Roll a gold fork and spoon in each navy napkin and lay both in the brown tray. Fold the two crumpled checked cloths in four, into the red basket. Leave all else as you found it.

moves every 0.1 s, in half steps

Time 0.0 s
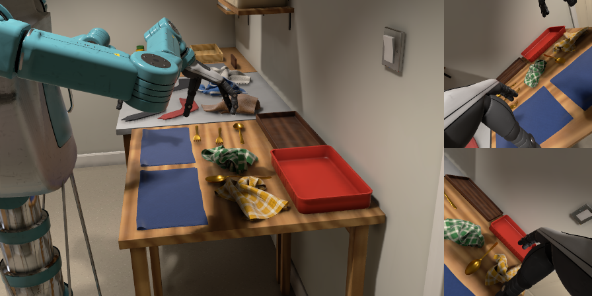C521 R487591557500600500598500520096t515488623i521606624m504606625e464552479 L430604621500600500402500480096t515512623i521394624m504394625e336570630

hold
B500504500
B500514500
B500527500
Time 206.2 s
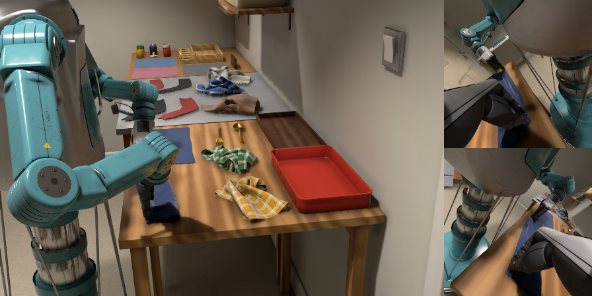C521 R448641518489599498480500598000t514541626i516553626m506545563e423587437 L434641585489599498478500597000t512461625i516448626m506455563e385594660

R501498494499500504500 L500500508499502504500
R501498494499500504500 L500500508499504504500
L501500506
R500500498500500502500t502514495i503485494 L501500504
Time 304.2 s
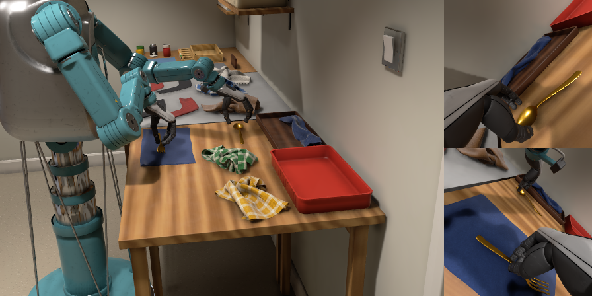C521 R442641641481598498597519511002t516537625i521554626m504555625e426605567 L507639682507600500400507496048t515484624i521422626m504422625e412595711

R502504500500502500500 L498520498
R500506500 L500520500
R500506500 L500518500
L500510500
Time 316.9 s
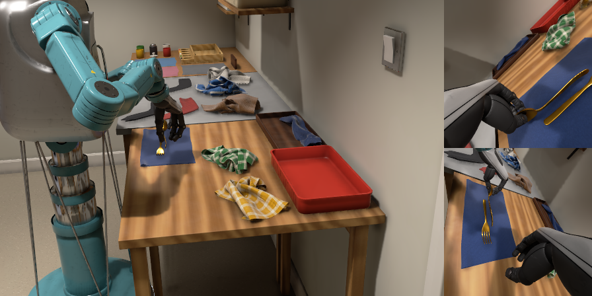C521 R453623600487598486566519573026t515527625i521567626m504567625e428573517 L445638670504600500401504487000t515462623i523450624m504450625e369608719

L500510500
L500510500
L500508500
L500508500
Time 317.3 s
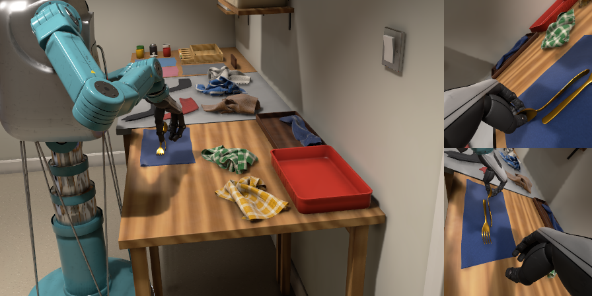C521 R453623600487598486566519573026t515527625i521567626m504567625e428573517 L445640670504600501401504487000t515462623i523450624m504450625e368608719

L500510500
L500510500
L500508500
L500508500t502481492m501508496
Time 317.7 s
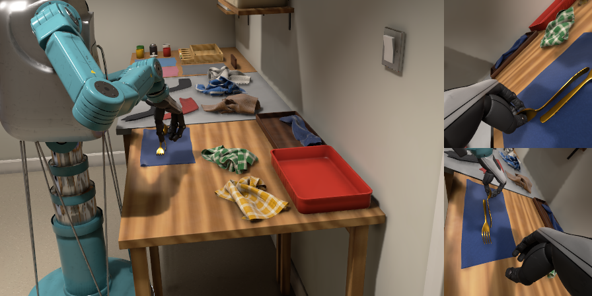C521 R453623600487598486566519573026t515527625i521567626m504567625e428573517 L445642670504600501401504487000t515462623i523450624m504450625e368608719

hold
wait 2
Lt501490497i498506497m500504498
Lt500501500i500501500m500501500
L498500500i500499500m500499500
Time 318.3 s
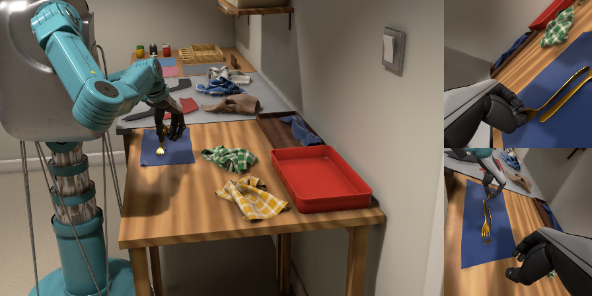C521 R453623600487598486566519573026t515527625i521567626m504567625e428573517 L445643670504600500401504487000t516463623i523449625m504450625e368608719

Lt500501500i501498500m500498500
L496500497t500501500i500498500m500497500
Lt500502500i500497500m500497500
L498498500t500510500i501488500m500488500
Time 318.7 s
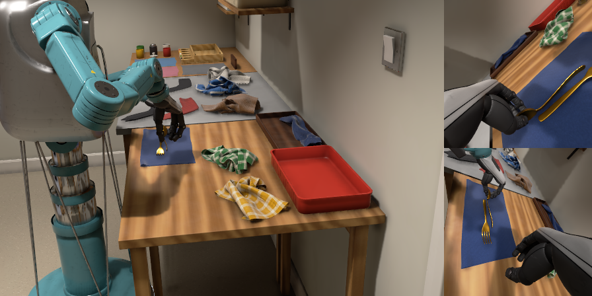C521 R453623600487598486566519573026t515527625i521567626m504567625e428573517 L444643670504600501401504487003t516465623i524447625m504447625e367608719

Lt500515500i499483500m500482500
Lt500519501i499481501m500479500
Li498485501
Lt500507501i498491501m500491500
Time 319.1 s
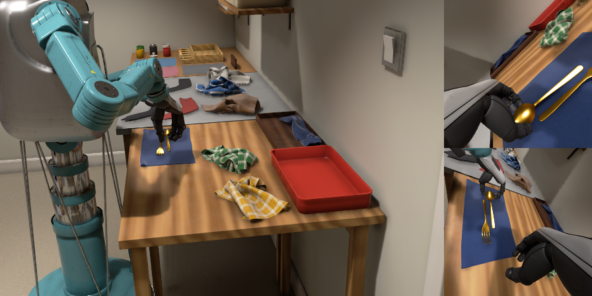C521 R453623600487598486566519573026t515527625i521567626m504567625e428573517 L444643670504600500401504487041t515483624i523427626m504426625e367608719

Lt500501500i498496500
hold
hold
hold
hold
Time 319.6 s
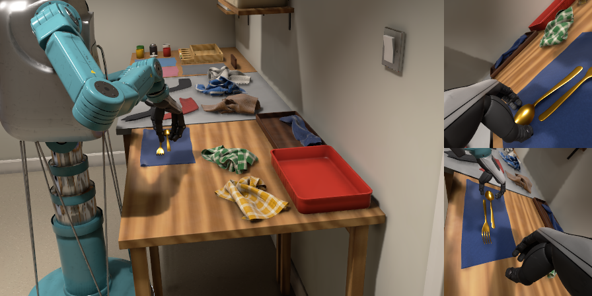C521 R453623600487598486566519573026t515527625i521567626m504567625e428573517 L444643670504600500401504487046t515484624i521423626m504422626e367608719

L500492500e509498506
L500484500
L500480500
L500478500
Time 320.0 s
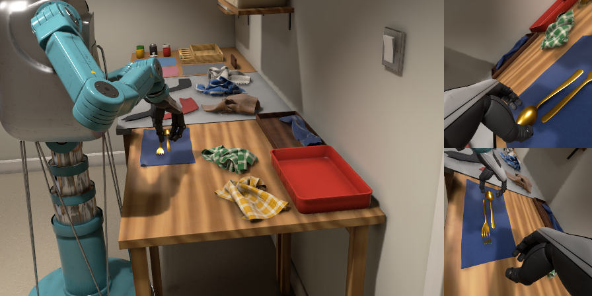C521 R453623600487598486566519573026t515527625i521567626m504567625e428573517 L444639670504600500401504487046t515484624i521423626m504422626e369608720

L500478500
L500480502500502500500
L497482505500508502500
L494486509502514502500
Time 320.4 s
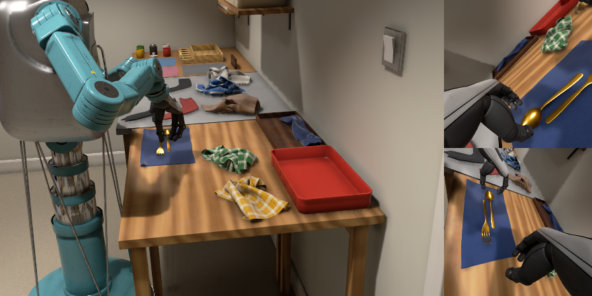C521 R453623600488598486566519573026t515527625i521567626m504567625e428573517 L443635671503600500400503491046t515484624i521423626m504422626e370607720

L492486511502518502500
L491488512500520502500
L491488514500522502500
L489488514499522504500
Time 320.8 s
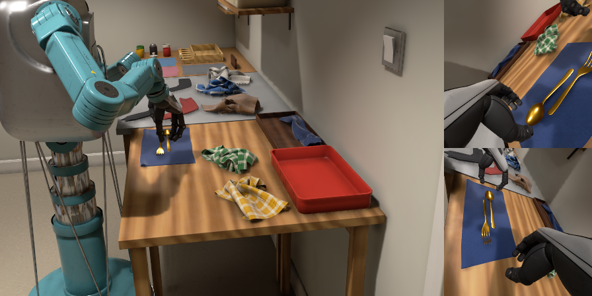C521 R453623600488598486566519573026t515527625i521567626m504567625e428573517 L441632674502600500400502506046t515484624i521423626m504422626e370604728

L489488514499522504500
L491488512500520502500
L494492507500512502500
hold
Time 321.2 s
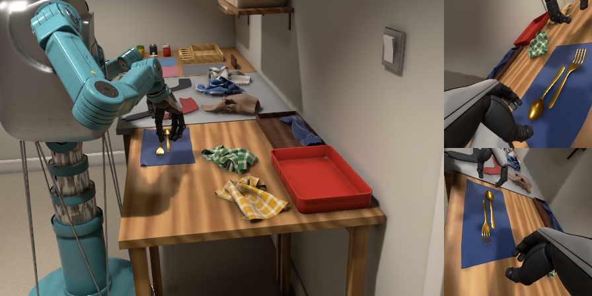C521 R453623600487598486566519573026t515527625i521567626m504567625e428573517 L440630676500600500402500518046t515484624i521423626m504422626e370600734

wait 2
Lt500501500i500498500m500501499
Lt500506501i499491501m501511495
Lt500516501i497481501m501526480
Lt500523500i495479500m502532460
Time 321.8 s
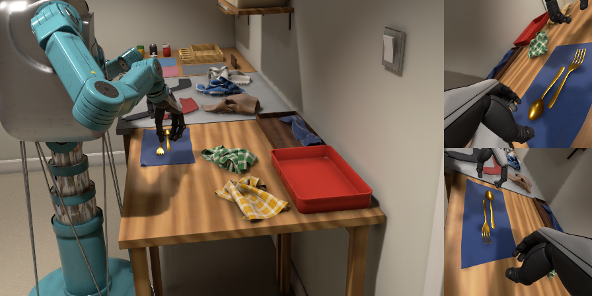C521 R453623600487598486566519573026t515527625i521567626m504567625e428573517 L440630676500600500402500517051t515490625i520414627m504434619e370600734

Lt500521498i495481497m502521460
Lt500514498i497489497m501510472
Lt500507498m500501487
Lm500501494
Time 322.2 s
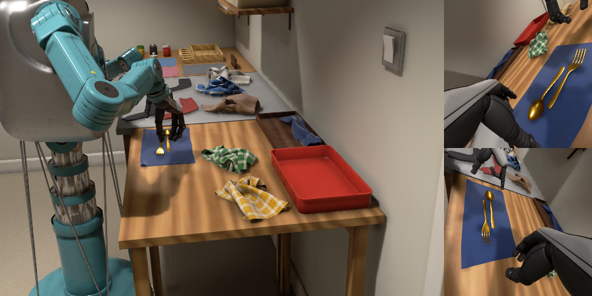C521 R453623600487598486566519573026t515527625i521567626m504567625e428573517 L440630676500600500402500517070t515511623i515396624m506457578e370600734

Lm500500496
hold
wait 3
Rt499494501i499507501m501494497
Rt499481502i497521502m501483483
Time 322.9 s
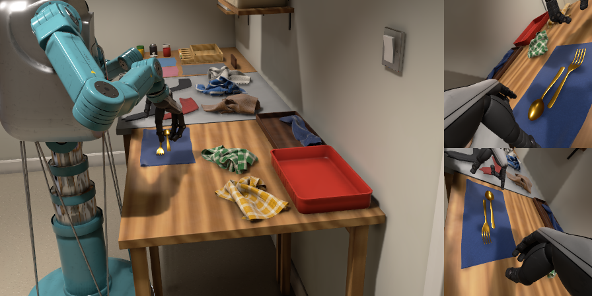C521 R453623600487598486566519573026t515526625i521568626m504566624e428573517 L440630676500600500402500517071t515512623i515395624m506457575e370600734

Rt500471500i496529500m502478466
Rt501470498i495528497m501484460
Rt501477497i497520496m501493467
Rt500486497i498511497m501498485
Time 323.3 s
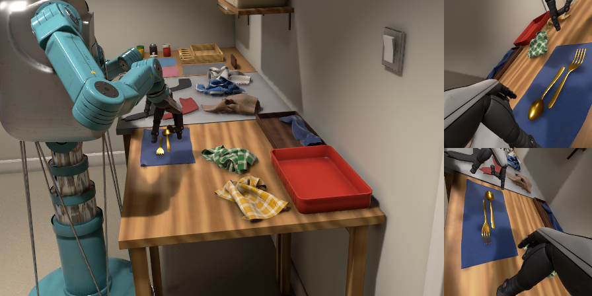C521 R453623600487598486566519573064t515494625i516601625m506544583e428573517 L440630676500600500402500517071t515512623i515395624m506457575e370600734

Rm501498493
Rm500500496
hold
hold
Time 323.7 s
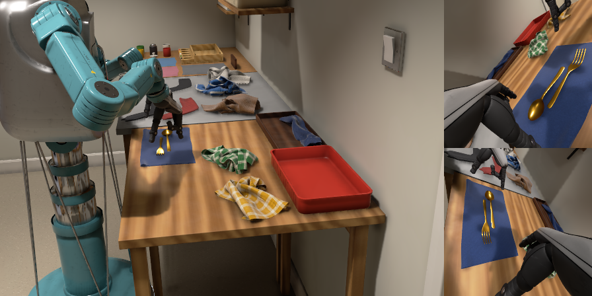C521 R453623600487598486566519573071t515488623i515603625m506544574e428573517 L440630676500600500402500517071t515512623i515395624m506457575e370600734

hold
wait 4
R493504503502492500500t500505501i500498500 L496500501500510500500t500495501i500501500
R489508506502484498500t500512502i500493501 L491502504500522498500t500488501i500506501
R486510509505480497500t500517501i500488500 L489502506500526498500t500483501i500512501
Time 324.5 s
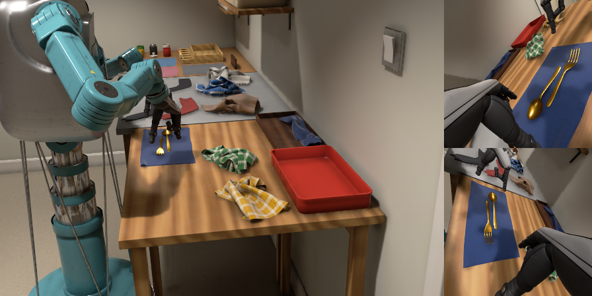C521 R452624600489598486561518577064t515492624i515598626m506544574e428573517 L439631676500600500403500525065t516508624i516399625m506457575e369598737

R484510509505480497500t500514500 L489502504500524500500t500486500i500510500
R484510507504482499500t500511500 L489502504500524500500t500487500
R486510507504482499500t500511500i500495499 L489502504500526500500t500486500i500507499
R486510507505482497500t500515500i500490500 L491502504500526500500t499486500i499511500
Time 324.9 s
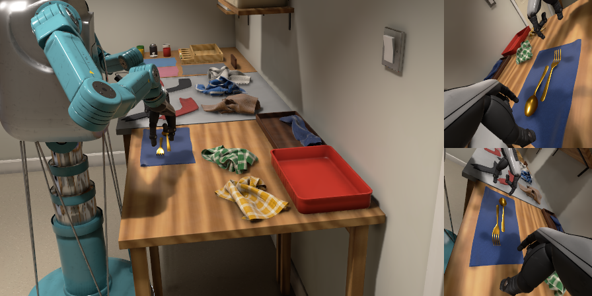C521 R449626602492599488550514585043t515508624i515589625m506544574e427573516 L436631677501600501410500543041t516490624i516410625m506457575e368592743

R486508507505482497500i500487500 L491502504500524500500t500488500i500512500
R486508507505480497500t500510500i500488500 L489502504500524502500t500490500i500512500
R486510507504480499500t500508500i500488500 L489502504500524502500t500493500i500512500
R486510507504482499500t500499500i500498500 L489502504500524500500t500502500i500502500
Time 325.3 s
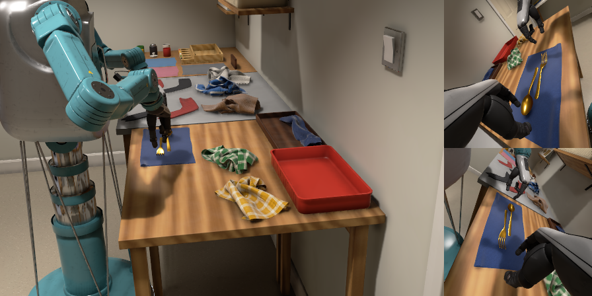C521 R446628604496599491537510592022t515522624i515574625m506544574e426573515 L434631678500600501419500559021t515477624i515425626m506457574e369587748

R484510507504482499500t500505499i500494499m500500498 L489502504498524500500t501493498i501510498m500500498
R484510507504482499500t500501500i499497500m500500501 L489504504498524500500t500499500i500504500m501500500
R484508507504482499500t500501500i500498500m500500501 L489504504500526500500t500495499i500507499m500500499
R482508507504484499500t500504499i500495499m500500499 L487504501500526500500t500489498i501512498m500500498
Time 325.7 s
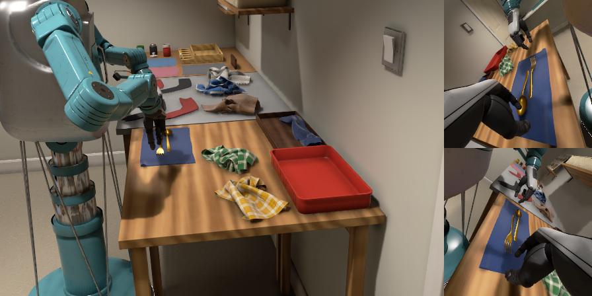C521 R444630606498600493526507596018t515524624i515570625m506544573e425573515 L432632678501600500429500571015t516474624i516431625m506457574e369582752

R482508506502484498500t500499500i500500501m500500501 L487504501500524500500t500501500i499500500m500500501
R482506507502484498500t500503500i500497500m501500500 L487506501500524500500t500494499i500506499m500500499
R482506507504484501500t500499501i500500501m500500501 L488504499500524500500t500506502i499494502m500500502
R481508504504484501500t500502500i500496499 L488504499500524500500
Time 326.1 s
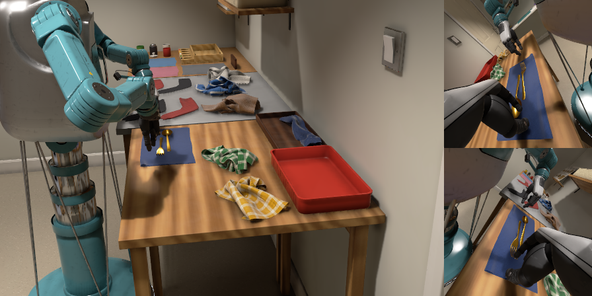C521 R439632607499600496513504599015t515526624i515568625m507543574e425573515 L429633679501600500446500584008t516469623i516437624m506457573e371579754

R481508504504484501500t500499500i499500500 L489504502500524500500
R480508506502484500500 L487506501500526502500
R482508507502484498500t500499500i500501500 L487504501500526502500
R482508507504484499500 L487504501500524500500
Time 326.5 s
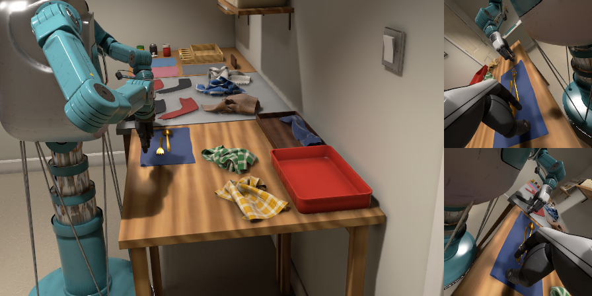C521 R435634608500600498501502600016t515525624i515568625m506543574e425574515 L426634679500600500463500593014t515474625i515432626m506457574e373577756

R480508506504484501500 L488506499500524500500
R485510505502486500500 L488508499500524500500
R491514504502488500500 L490510500500522500500
R493516503500490500500 L492516500500520500500
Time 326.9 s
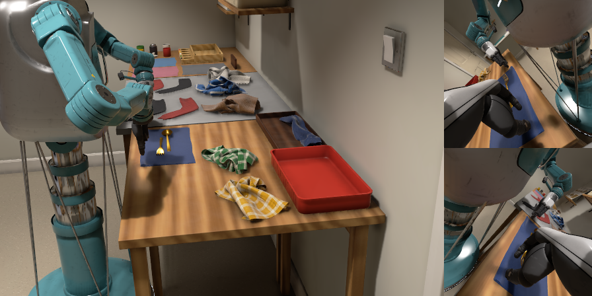C521 R432636610500600500490500600016t515525624i515568625m506543574e425575516 L424636679501600500479500598014t515474625i515432626m506457574e374576756

R493518503500494500500 L492520498500518500500
R498512502500496500500 L496514499
hold
hold
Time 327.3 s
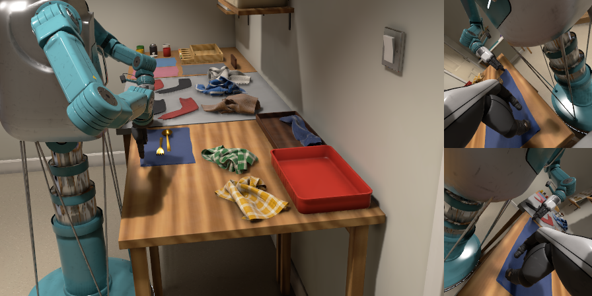C521 R431638610500600500486500599016t515525624i515568625m506543574e426576517 L423638679501600500487500599014t515474625i515432626m506457574e375578755

hold
R500506500 L500508500
R500514500 L500514500
R502516500 L500516500
R502516500 L500516500
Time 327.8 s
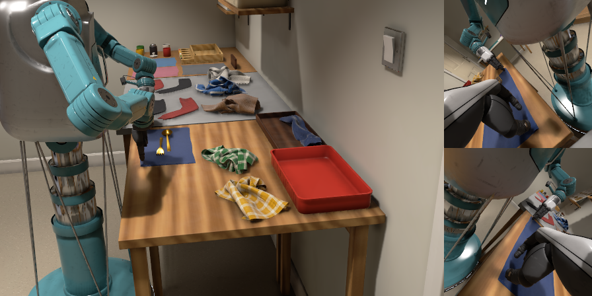C521 R431641610500600500487500599016t515525624i515568625m506543574e425577518 L423641679501600500487500599014t515474625i515432626m506457574e375578754

R502516502 L502516500
R502514500 L502514500
R502508500 L500508500
R500502500
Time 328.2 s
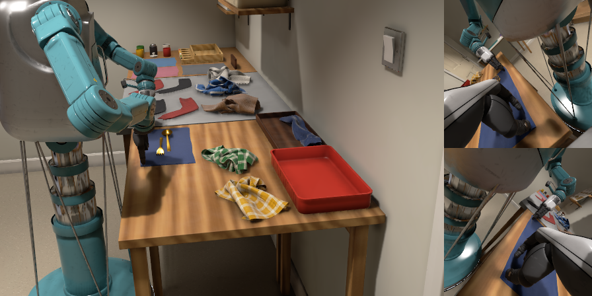C521 R432643610500600500486500599016t515525624i515568625m506543574e425578518 L423644679501600500487501599014t515474625i515432626m506457574e375579754

hold
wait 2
R500504500 L500504500
R500506500 L500506500
R500508500 L500506500
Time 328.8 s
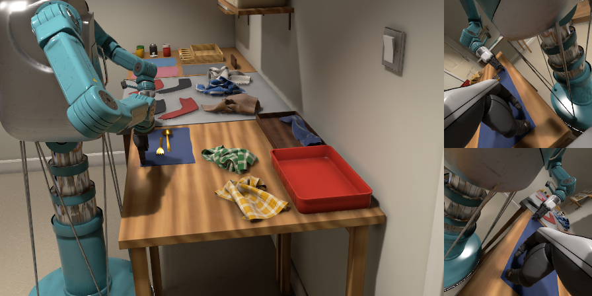C521 R432644610500600500486500599016t515525624i515568625m506543574e425578518 L423644679501600500487500599014t515474625i515432626m506457574e375580754

R500508500 L500506502
R500508500
Rt500501500 L500506500i500499499
Lt499501500
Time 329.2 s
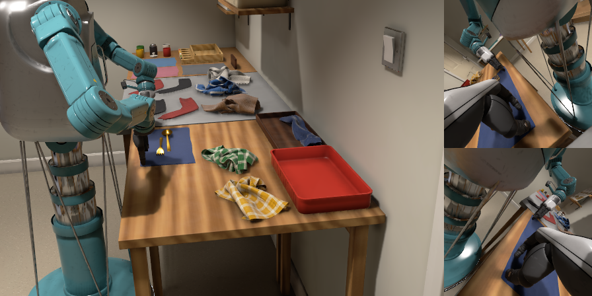C521 R432644610500600500487500599016t515524624i516567625m506543574e425578519 L423644679501600500487500599015t515474624i515432625m506457574e375580753

Rt500505499i500496499m500500499 Lt499501500
Rt501509498i501493498m500500497 L500506502500502502500
Ri501492498
Rm500500497 Lt500499500i500499500
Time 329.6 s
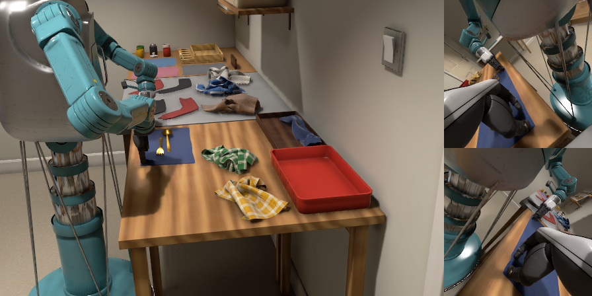C521 R432645610500600500487500599008t516531623i516563624m506543572e425578519 L423644679500600500488500599015t515474624i515431625m506457574e375580753

Rt500503500m500500497 Lt500496499i500503499m500500499
Rt500500501i500498500m500500497 Lt501492498i501508498m500500497
Rt500498501i500500501m500500497 Lt501489497i501511498
Rt500499501i500500501m500500497 Lt501488497i501511498m500500497
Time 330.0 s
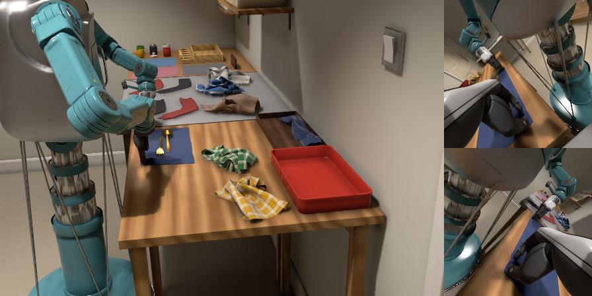C521 R432645611500600500487500599005t516533623i516561624m506544568e425578519 L423645679500600500488500599003t516466622i516439623m506457572e375580753

Rt500505499i500493499 L499504496t501487497i501511497m500500497
R500508500t501512497i502487496m500501498 Lt501489497i502510497m500500497
R500508502t501515496i502484495m500501498 L501504496t501492498i502509497m500500497
R498506502t501512496m500501498 L501504496t500493498i501508498m500500497
